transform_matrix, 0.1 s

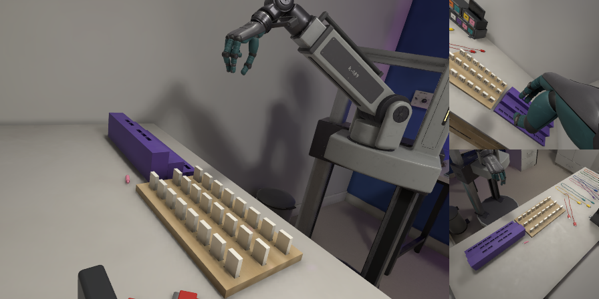R 468 -350 1149, 4 -2 -100, 95 -31 5, 31, tips 16 25 122, 24 71 123, 6 70 123, -9 32 78, -19 32 70. Base. Camera 1192 92 1200, -81 -49 -33, -56 81 17
matrix: 0.310 0.950 0.041 0.468 0.951 -0.310 -0.021 -0.350 -0.008 0.046 -0.999 1.149; gripper: 0.031; thumb: 0.016 0.025 0.122; index: 0.024 0.071 0.123; middle: 0.006 0.070 0.123; ring: -0.009 0.032 0.078; little: -0.019 0.032 0.070
base: 0.000 0.000 0.000

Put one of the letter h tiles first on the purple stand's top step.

matrix: 0.310 0.950 0.041 0.484 0.951 -0.309 -0.021 -0.352 -0.007 0.046 -0.999 1.137; thumb: 0.015 0.025 0.122; middle: 0.006 0.071 0.123; little: -0.017 0.033 0.071
